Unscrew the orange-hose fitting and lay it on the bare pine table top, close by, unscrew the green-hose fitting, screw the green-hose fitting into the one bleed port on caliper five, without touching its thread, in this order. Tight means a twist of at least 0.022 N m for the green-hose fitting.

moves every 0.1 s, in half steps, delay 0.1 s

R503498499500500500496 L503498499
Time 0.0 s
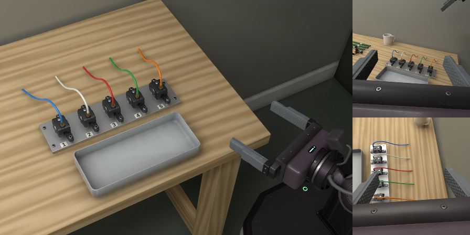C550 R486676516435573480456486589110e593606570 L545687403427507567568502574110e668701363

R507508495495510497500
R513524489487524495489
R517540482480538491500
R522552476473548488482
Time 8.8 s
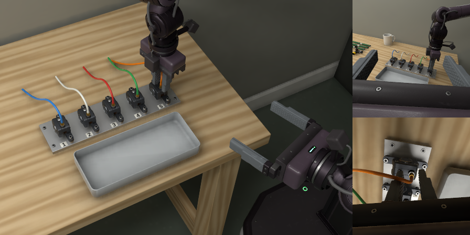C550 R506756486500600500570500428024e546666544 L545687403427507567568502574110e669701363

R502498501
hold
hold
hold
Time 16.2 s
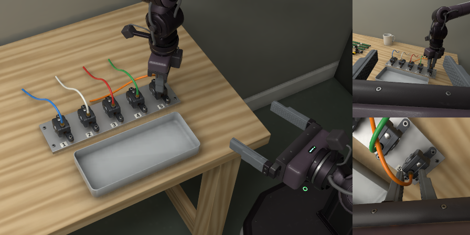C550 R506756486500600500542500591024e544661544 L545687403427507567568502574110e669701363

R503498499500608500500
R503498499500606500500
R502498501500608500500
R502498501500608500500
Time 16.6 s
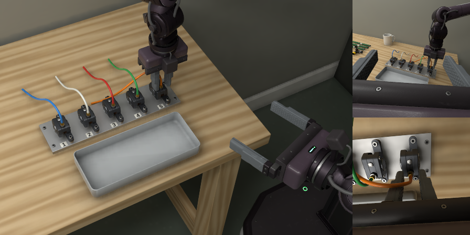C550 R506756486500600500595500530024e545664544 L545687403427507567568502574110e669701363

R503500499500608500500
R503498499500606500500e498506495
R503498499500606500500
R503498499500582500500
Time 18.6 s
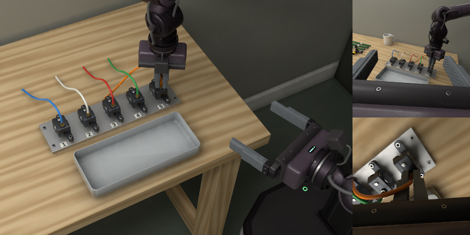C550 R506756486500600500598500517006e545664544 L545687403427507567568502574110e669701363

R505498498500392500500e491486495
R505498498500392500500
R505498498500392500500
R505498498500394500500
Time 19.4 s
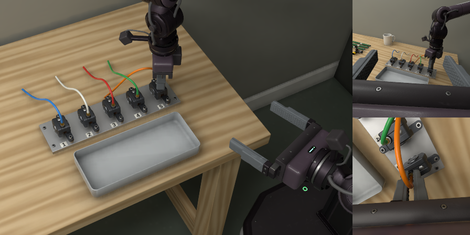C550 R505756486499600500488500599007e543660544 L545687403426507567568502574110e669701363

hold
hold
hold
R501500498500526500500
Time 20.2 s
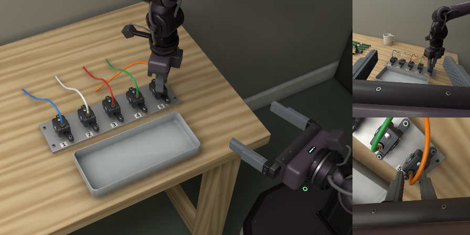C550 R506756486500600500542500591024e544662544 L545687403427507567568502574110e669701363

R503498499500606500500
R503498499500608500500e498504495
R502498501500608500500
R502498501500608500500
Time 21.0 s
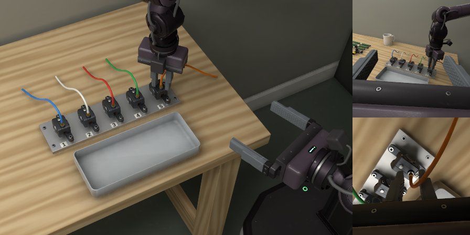C550 R506756486500600500586500450024e546666544 L545687403427507567568502574110e669701363

R502498501500538500500
hold
R503498499
hold
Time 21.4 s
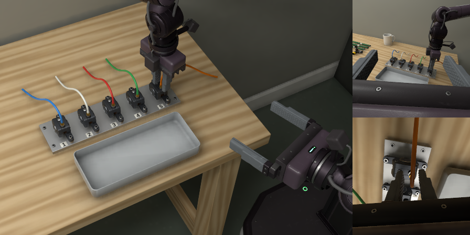C550 R506756486500600500570500428024e546666544 L545687403427507567568502574110e669701363

R503498499500500500476
hold
hold
hold
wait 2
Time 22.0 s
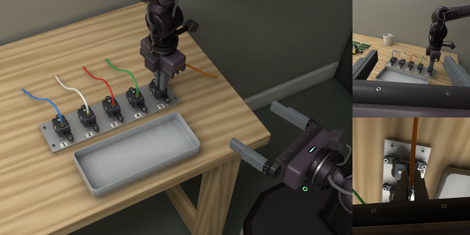C550 R506756486500600500570500428007e546666544 L545687403427507567568502574110e669701363

hold
hold
R503498499499474502500
R503498499499430502500
R503498499500402500500
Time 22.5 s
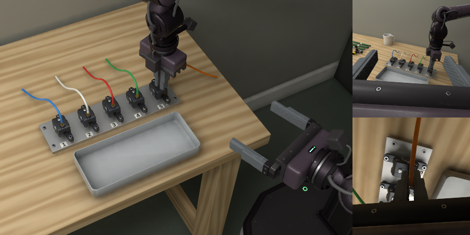C550 R506756486500600500586500448006e546666545 L545687403427507567568502574110e669701363

R503498499502394501500
R503498499502394501500e491488495
R504498500500394500500
R504498500500392500500
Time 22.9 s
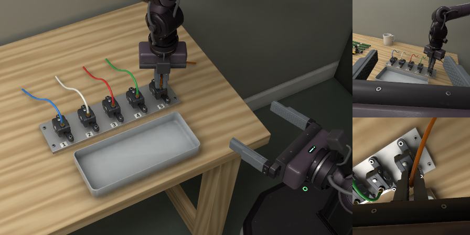C550 R506756486500600500596500527006e545663544 L545687403427507567568502574110e669701363

R504498500500392500500
R504498500500392500500
R504498500502392501500
R504498500502392501500
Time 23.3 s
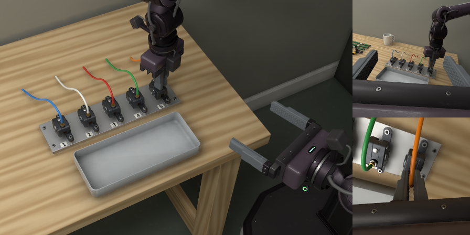C550 R505756486499600500544500590006e544662544 L545687403426507567568502574110e669701363

R504498500501392498500
R506498501501394498500
R506498501500392500500e492488494
R506498501500418500517
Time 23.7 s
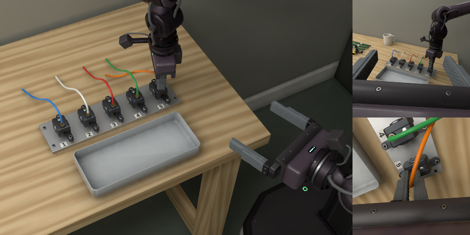C550 R505756486499600500463500593006e543659544 L545687403427507567568502574110e669701363

R506498501500462500500
hold
hold
hold
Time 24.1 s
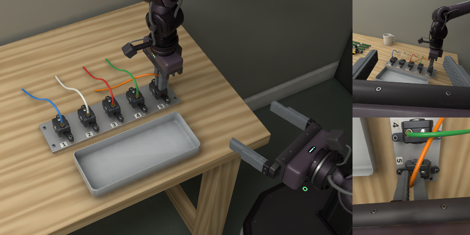C550 R506756486500600500448500585019e543659544 L545687403427507567568502574110e669701363

hold
R500498500500526500500
R500498500500568500500
R503498499500598500500
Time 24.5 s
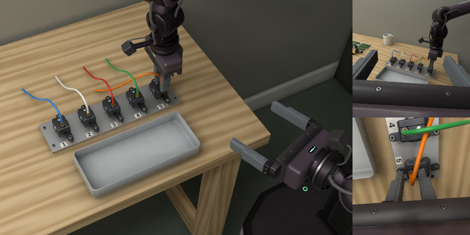C550 R506756486500600500471500596023e543659544 L545687403427507567568502574110e669701363

R503498499500608500500
R503498499500608500500
R502498501500606500500
R502498501500608500500
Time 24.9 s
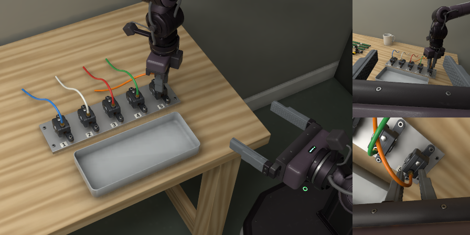C550 R506756486500600500551500586023e544662544 L545687403427507567568502574110e669701363

R503498499500608500500
R503498499500608500500e498506495
R502500501500606500500
R502498501500608500500
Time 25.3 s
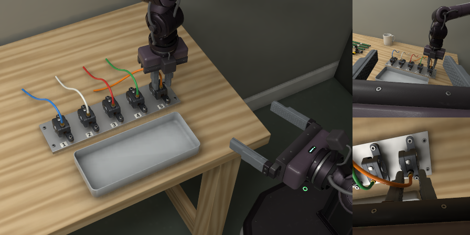C550 R506756486500600500598500520023e545663544 L545687403427507567568502574110e669701363

R504498500500608500500
R503498499500606500500
R503498499500606500500
R503498499500584500500
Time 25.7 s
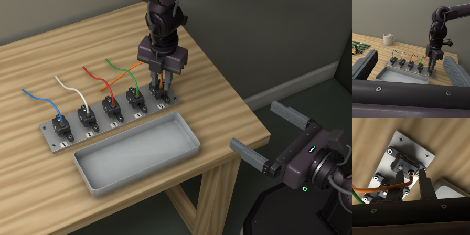C550 R506756486500600500581500441023e546666544 L545687403427507567568502574110e669701363

R503498499500540500500
hold
hold
hold
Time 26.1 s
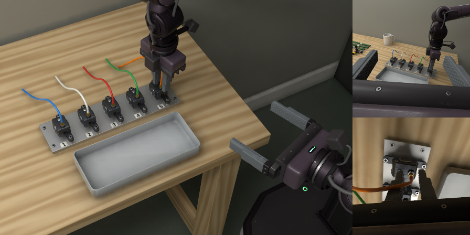C550 R506756486500600500569500428023e546666544 L545687403427507567568502574110e669701363

hold
hold
hold
R502500501500500500493
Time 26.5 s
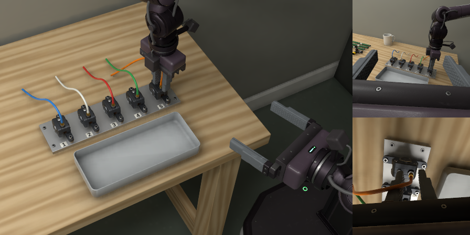C550 R506756486500600500570500428023e546666544 L545687403427507567568502574110e669701363

R502500501500500500476
hold
hold
hold
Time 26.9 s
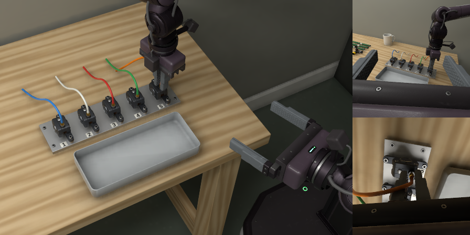C550 R506756486500600500570500428007e546667544 L545687403427507567568502574110e669701363

hold
hold
R502498501501492503500
R502498501501454503500
R502498501500414500500
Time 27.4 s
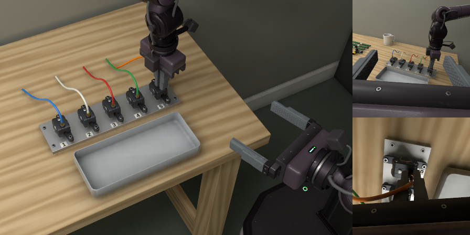C550 R506756486500600500575500434007e546666544 L545687403427507567568502574110e669701363

R503498499500396500500e491488495
R503498499500392500500
R503498499502392501500
R504496500502392501500
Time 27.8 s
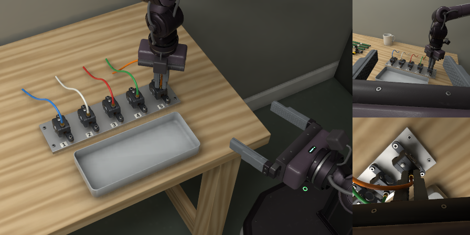C550 R506756486500600500600500507007e545664544 L545687403427507567568502574110e669701363

R504496500500392500500
R504496500500392500500
R504496500500392500500
R504496500500392500500
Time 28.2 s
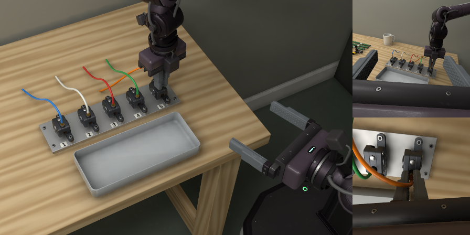C550 R506756486500600500562500579007e544662544 L545687403427507567568502574110e669701363

R504496500500394500500e492488494
R504496500502394501500
R504494500502392501500
R504494500501392498500
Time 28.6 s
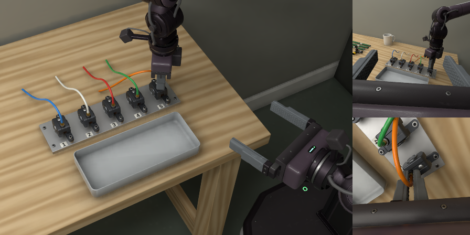C550 R505756486499600500484500599007e543660544 L545687403427507567568502574110e669701363

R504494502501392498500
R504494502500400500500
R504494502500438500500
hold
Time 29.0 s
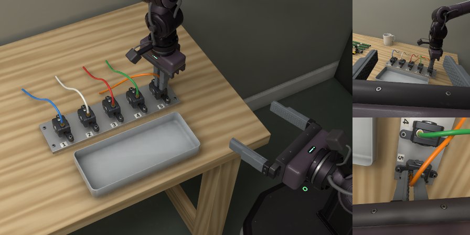C550 R506756486500600500420500560007e543658544 L545687403427507567568502574110e669701363

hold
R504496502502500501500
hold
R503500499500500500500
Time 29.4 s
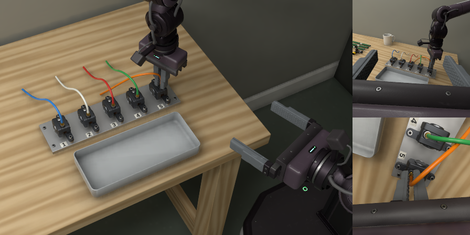C550 R506755486500600501418500557008e543658544 L545687403427507567568502574110e669701363

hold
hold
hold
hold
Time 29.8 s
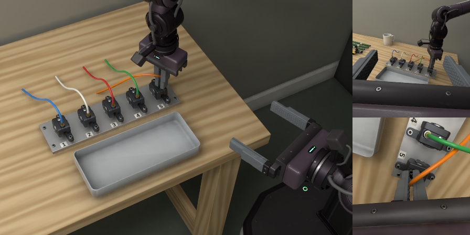C550 R506755486500600500418500557004e542658544 L545687403427507567568502574110e669701363

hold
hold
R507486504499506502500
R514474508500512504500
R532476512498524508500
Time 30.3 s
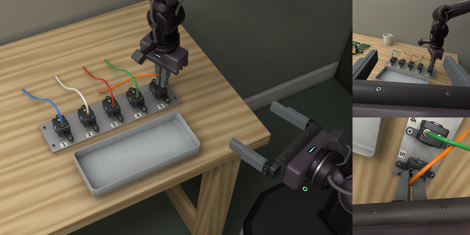C550 R507753487498600500421499561004e544657546 L545687403427507567568502574110e669701363

R548484516496536512500
R555492520497540514500
R553498519497542514500
R544504515497542514500
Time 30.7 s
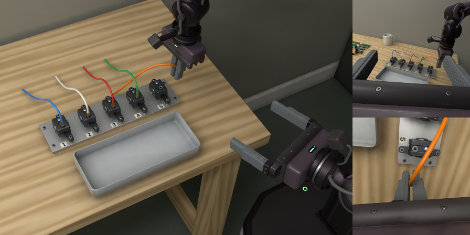C550 R518751491488599500443493582004e550654555 L545687403427507567568502574110e669701363

R535506512497542514500
R527510512497542514500
R524514510497542514500
R522518510499542515500
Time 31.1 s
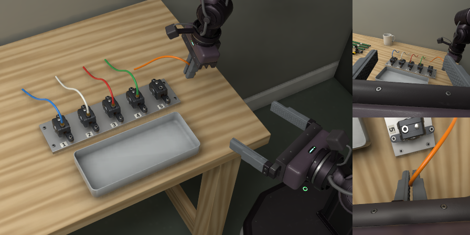C550 R524753494478597503473491596004e553653558 L545687403427507567568502574110e669701363

R520522509499542515500
R516522508496542516500
R514520508496542516500e491516484
R514520508497542514500
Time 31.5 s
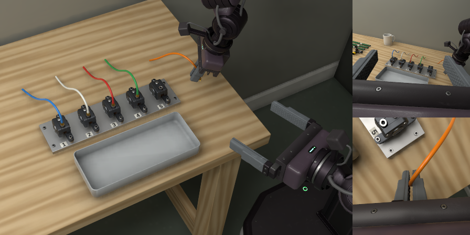C550 R527758496468594510507492599004e552657556 L545687403427507567568502574110e669701363

R511518506497540514500
R511516506499532511500
R509510505500522509500
R505504503500512504500
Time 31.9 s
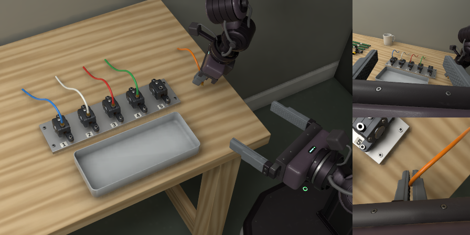C550 R529762497463591517532495595004e551662553 L545687403427507567568502574110e669701363

hold
hold
hold
R501502498501498498500
R501506498503494499500
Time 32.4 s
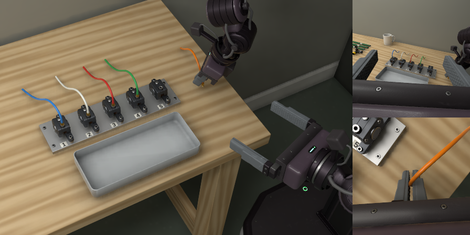C550 R529762497464591518533495594004e550662552 L545687403427507567568502574110e669701363

R501508498503492499500
R503508499503492499500
R503508499503492499500
R503510499503492499500
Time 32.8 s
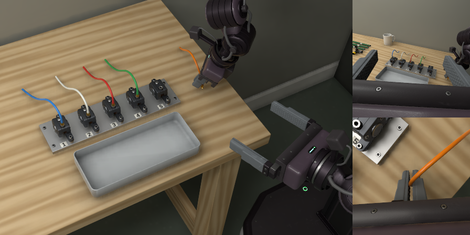C550 R529764496463591518528493596004e550663552 L545687403427507567568502574110e669701363

R501510498503494499500
R500506500503494499500
R502504501503496499511
hold
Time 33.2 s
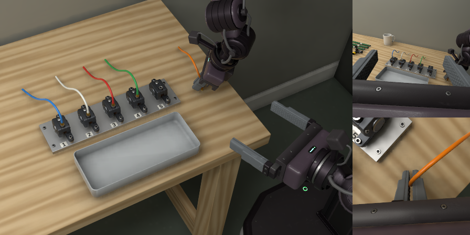C550 R529767496463591518523490597004e550664551 L545687403427507567568502574110e669701363

hold
hold
hold
hold
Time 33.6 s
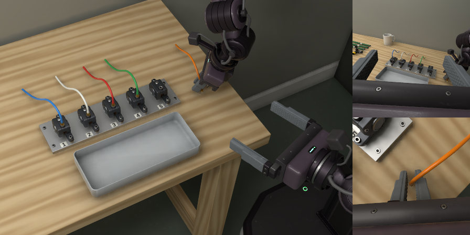C550 R529767496463591518523490597015e550664551 L545687403427507567568502574110e669701363

hold
hold
hold
hold
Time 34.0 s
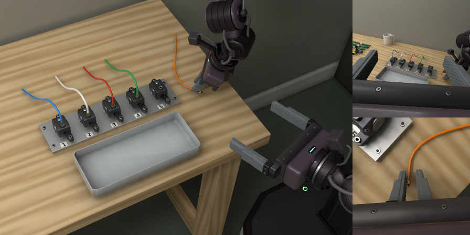C550 R529767496464591518523490597015e550664551 L545687403427507567568502574110e669701363

hold
hold
hold
R509478496500498500507
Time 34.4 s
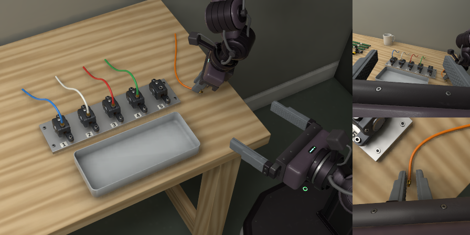C550 R529767496463591518523490597015e550664551 L545687403427507567568502574110e669701363

R516456491498500499518
R516440488497504501500
R509430487496506500524
R490426485488514501500
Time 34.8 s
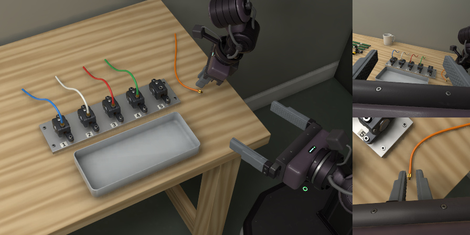C550 R532757494464592516524492597024e549661552 L545687403427507567568502574110e669701363

R470430484483520502513
R459432483481522501500
R456436481479524500500
R446454478479524500500
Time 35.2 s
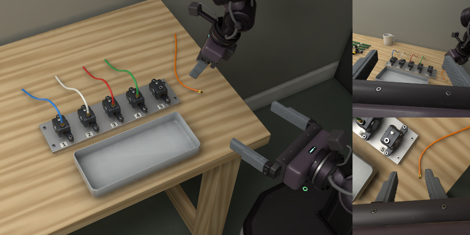C550 R524741490465593510538505592045e550655555 L545687403427507567568502574110e669701363

R434474474477526501500
R426488472477526501500
R423494470477526501500
R424498469476526503500
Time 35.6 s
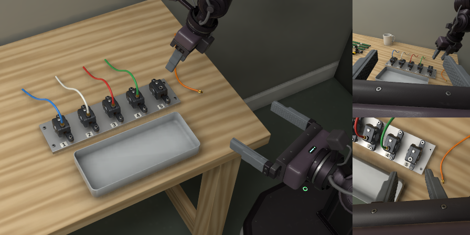C550 R509736484466594500555520581045e549654554 L545687403426507567568502574110e669701363

R429500471477528501500e486506484
R446508478481536492500e478512473
R460518486484544483500e473518461
R478530490488550476500
